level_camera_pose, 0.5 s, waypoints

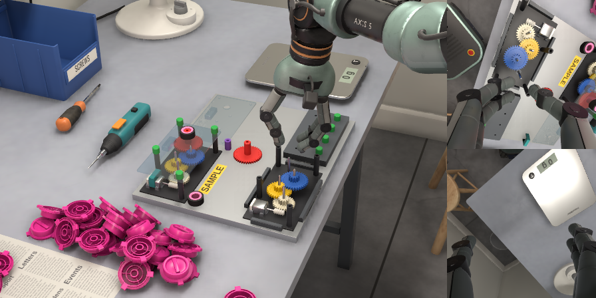R 214 518 1383, 0 100 0, -83 0 -55, 126, tips 0 -75 146, 12 74 147, -12 74 147. L 83 643 908, -15 99 1, -99 -15 4, 18, tips 0 19 146, 12 -17 146, -12 -17 147. Base. Camera 735, -2 59 81, 100 4 0
R554630596500600500417500445126t500500500i500500500m500500500 L521661477485599501401485504018t500500500i500500500m500500500 B500500500

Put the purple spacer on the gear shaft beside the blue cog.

R553630596500600500417500445126 L511663484496600497424495435018t500499500
